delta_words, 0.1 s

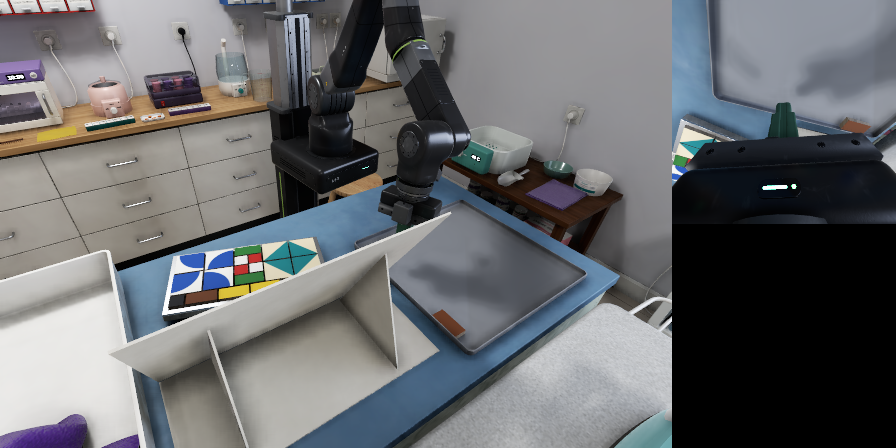R 139 480 584, -8 99 -11, 82 1 -57, 0. Base. Camera 541, 0 58 81, 100 -1 0

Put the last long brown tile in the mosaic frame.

R right 35 down 1 near 42 tipnear 1 cw 7 B500500500
